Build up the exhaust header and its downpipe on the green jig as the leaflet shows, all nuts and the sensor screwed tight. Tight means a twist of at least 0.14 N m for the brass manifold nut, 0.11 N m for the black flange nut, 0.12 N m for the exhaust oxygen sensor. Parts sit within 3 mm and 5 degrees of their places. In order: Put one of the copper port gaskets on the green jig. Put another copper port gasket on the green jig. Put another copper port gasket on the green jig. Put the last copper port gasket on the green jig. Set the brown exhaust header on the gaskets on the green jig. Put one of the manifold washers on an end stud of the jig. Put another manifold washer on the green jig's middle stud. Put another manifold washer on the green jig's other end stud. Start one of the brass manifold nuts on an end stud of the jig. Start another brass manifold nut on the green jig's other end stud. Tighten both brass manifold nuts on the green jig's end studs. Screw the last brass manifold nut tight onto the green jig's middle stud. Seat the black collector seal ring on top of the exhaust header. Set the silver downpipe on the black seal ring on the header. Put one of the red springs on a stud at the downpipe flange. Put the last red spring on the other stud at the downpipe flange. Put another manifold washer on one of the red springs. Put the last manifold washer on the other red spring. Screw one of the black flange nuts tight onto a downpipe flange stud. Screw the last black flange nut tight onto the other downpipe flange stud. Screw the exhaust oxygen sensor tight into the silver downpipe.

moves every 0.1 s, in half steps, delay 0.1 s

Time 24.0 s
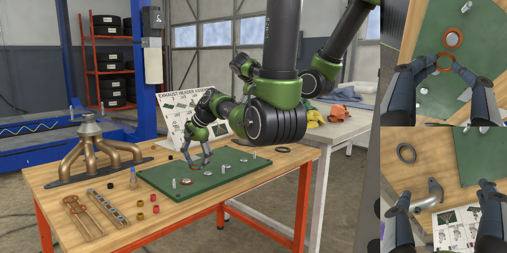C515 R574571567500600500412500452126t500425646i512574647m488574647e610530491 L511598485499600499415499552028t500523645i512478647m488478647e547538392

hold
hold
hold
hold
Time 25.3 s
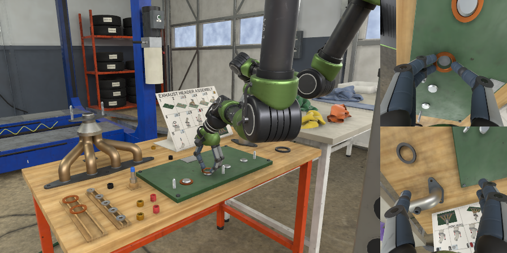C515 R574571567500600500412500452126t500425646i512574647m488574647e610530491 L520606492500600500420500560028t500523645i512478647m488478647e546538396

L501514498
L501510498
hold
hold
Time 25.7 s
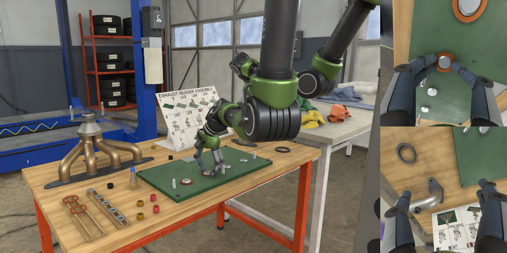C515 R574571567500600500412500452126t500425646i512574647m488574647e610530491 L520608492500600500420500560028t500523645i512478647m488478647e546538397

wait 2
Lt500489496i500509497m500508497
L501496498t500501499i500498499m500498499
L498480496t500513500i500486500m500486500
L489460491500496500500t500518501i500482500m500482500
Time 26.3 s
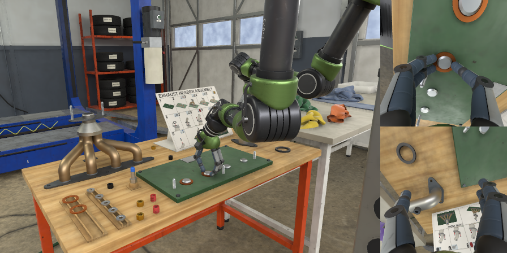C515 R574571567500600500412500452126t500425646i512574647m488574647e610530491 L520608492500600500420500560028t500524645i512478647m488478647e546538397

L460448476500488500500t500516501i500484500m500484500
L427446457500478500500t500508500
L392454437500468500500
L367462423500460500500m500499500
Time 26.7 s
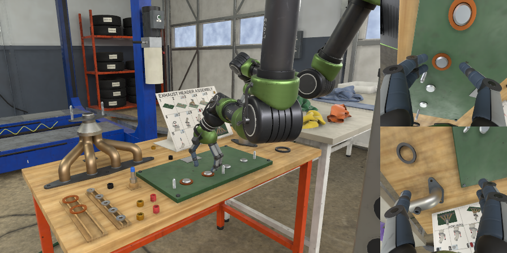C515 R574571567500600500412500452126t500425646i512574647m488574647e610530491 L517603490500600500419500558061t500540646i512462647m488462647e546538395

L354470414499454502500
L347476409499452502500
L346482408499452502500
L343486408499452502500
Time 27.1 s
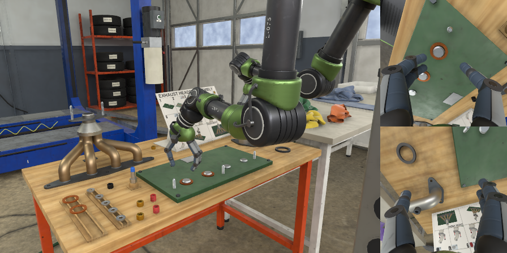C515 R574571567500600500412500452126t500425646i512574647m488574647e610530491 L494597478501600500407501537064t500541645i512460646m488460646e546538392

L343490408499452502500
L341494407499452502500
L341498407498452503500
L341502407498452503500
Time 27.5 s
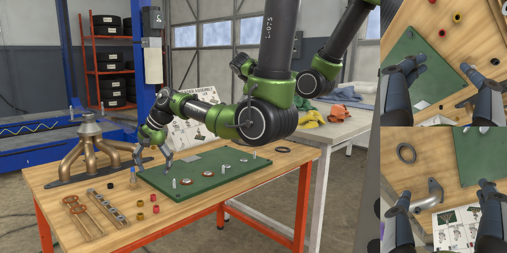C515 R574571567500600500412500452126t500425646i512574647m488574647e610530491 L470595464501600501401501512064t500541645i512460646m488460646e543538395

L343506408498452503500
L343512408499452502500
L344518410499454502500
L352522413499456502500
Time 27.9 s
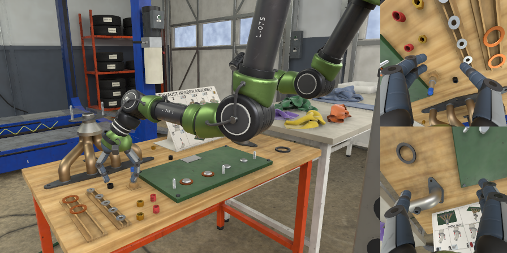C515 R574571567500600500412500452126t500425646i512574647m488574647e610530491 L449596452501600500401501490064t500541645i512460646m488460646e533537401

L372522424499460502500
L398520439499468502500
L434512461
L466506478
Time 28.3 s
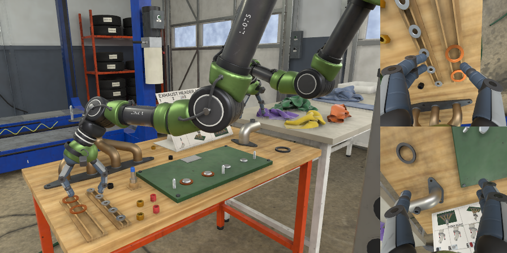C515 R574571567500600500412500452126t500425646i512574647m488574647e610530490 L427599439501600500405501467064t500541645i512460646m488460646e518532405

L487500490500496503500
hold
hold
hold
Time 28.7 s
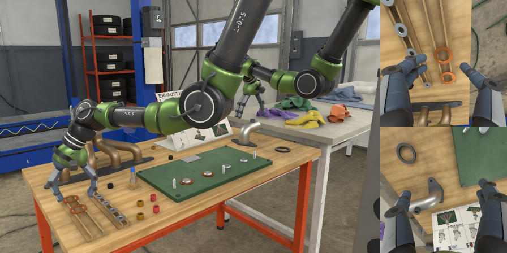C515 R574571567500600500412500452126t500425646i512574647m488574647e610530490 L420601435501600500408501461064t500541645i512460646m488460646e514531406

L503516500499500502500t500496500i500504500m500504500
L506532499t500495500i500505500m500505500
L507540501t500495500i500505500m500505500
L506538499t500495500i500505500m500505500
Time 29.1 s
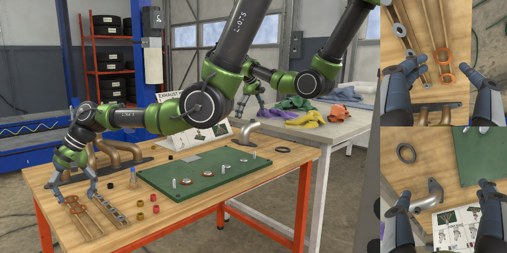C515 R574571567500600500412500452126t500425646i512574647m488574647e610530490 L420603435500600500408500461059t500538645i512462646m488463647e514531406

L504532498t500495500i500505500m500505500
L503524500t500495500i500505500m500505500
Lt500495500i500505500m500505500
Lt500495500i500505500m500505500
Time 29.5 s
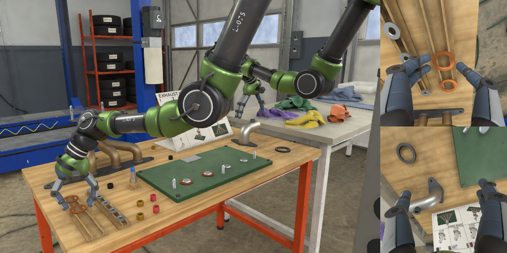C515 R574571567500600500412500452126t500425646i512574647m488574647e610530490 L421608435500600500408500461048t500533645i512468647m488468647e513530407

Lt500495500i500505500m500505500
Lt500495500i500505500m500505500
Lt500495500i500505500m500505500
Lt500495500i500505500m500505500
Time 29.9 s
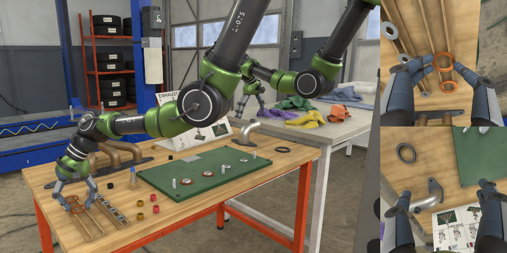C515 R574571567500600500412500452126t500425646i512574647m488574647e610530490 L421609435500600500408500461036t500527645i512473647m488474647e513530407

Lt500495500i500505500m500505500
Lt500495500i500505500m500505500
L501500498t500498500i500499500m500502500
L501500498t500495499i500504499m500504499
L501492498t500490496i500508497m500508497
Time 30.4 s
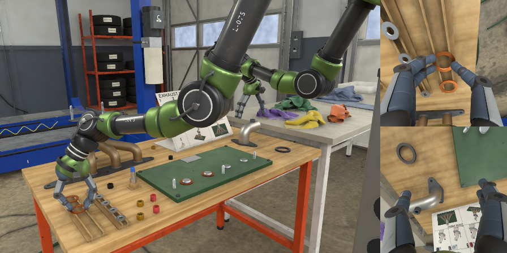C515 R574571567500600500412500452126t500425646i512574647m488574647e610530490 L421609435500600500408500461028t500523646i512477647m488478647e513530407

L501482498t500486495i500511497m500511497
L501468498
L501460498
L503468500m500511496
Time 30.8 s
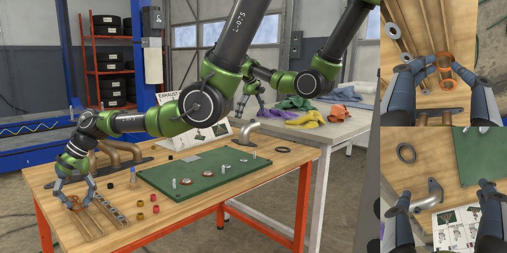C515 R574571567500600500412500452126t500425646i512574647m488574647e610530490 L421606435500600500408500461028t500522646i512477647m488477647e513531406

L503480500
hold
hold
hold
L521496512
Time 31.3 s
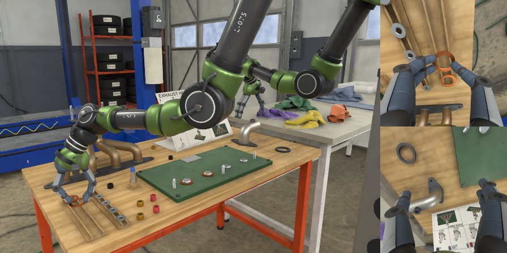C515 R574571567500600500412500452126t500425646i512574647m488574647e610530490 L421603435500600500408500461028t500522646i512477647m488477647e514531406

L546494529500498500500
L582492555
L611492576499498502500
L633490590
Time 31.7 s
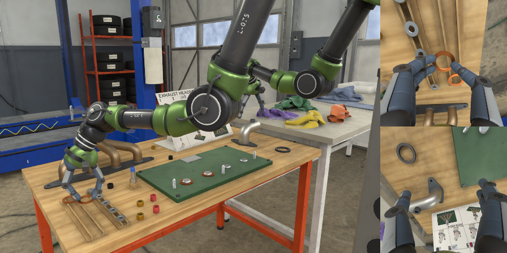C515 R574571567500600500412500452126t500425646i512574647m488574647e610530490 L428603440500600500408500460028t500522646i512477647m488477647e518532406

L645490597
L651490599
L652490601500500500500
L652490601
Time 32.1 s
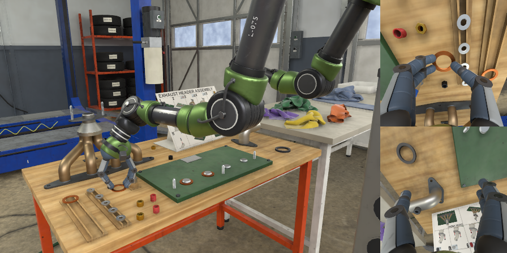C515 R574571567500600500412500452126t500425646i512574647m488574647e610530490 L450601455499600499408498460028t500522646i512477647m488477647e530535405

L651490602
L651490602500500500500
L651492602
L652492601500502500500
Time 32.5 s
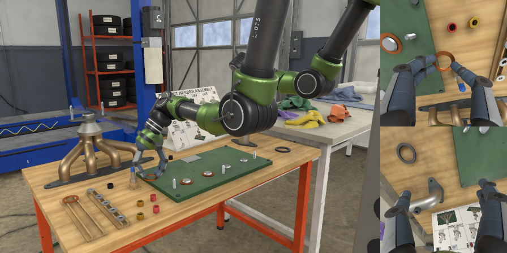C515 R574571567500600500412500452126t500425646i512574647m488574647e610530490 L473600471498600499408497460028t500522646i512477647m488477647e537536406

L655492600
L656492599
L656494596
L660498591501500498500
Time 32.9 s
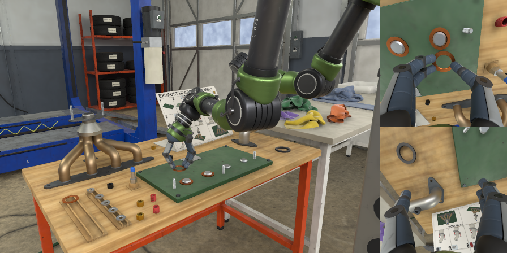C515 R574571567500600500412500452126t500425646i512574647m488574647e610530490 L496599486497600499408497461028t500522646i512477647m488477647e540536411

L661500587
L664502579502500497500
L659504573504500495500
L640504558
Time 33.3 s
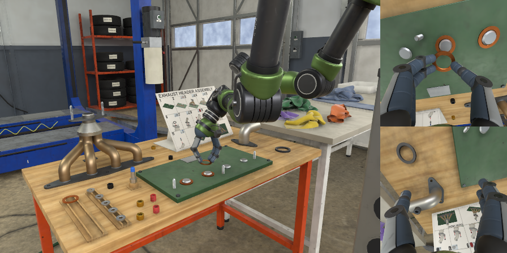C515 R574571567500600500412500452126t500425646i512574647m488574647e610530490 L521599500497600499408497461028t500522646i512477647m488477647e544533420

L613504544502498494500
L574502526
hold
hold
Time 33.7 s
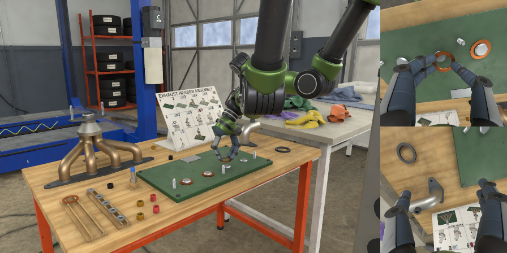C515 R574572567500600500412500452126t500425646i512574647m488574647e610530490 L537600507499600500408499460028t500522646i512477647m488477647e549530428

hold
hold
hold
hold
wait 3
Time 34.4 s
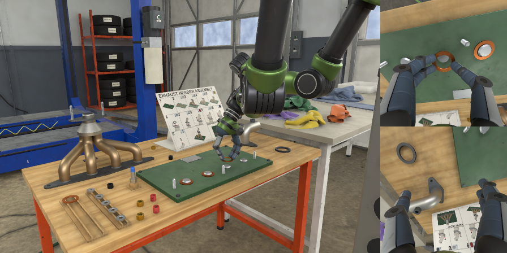C515 R574572567500600500412500452126t500425646i512574647m488574647e610530490 L539600507500600500408500460028t500522646i512477647m488477647e550530429

L498512499500502500500
L497524500
L497532500
L497530500
L500526500
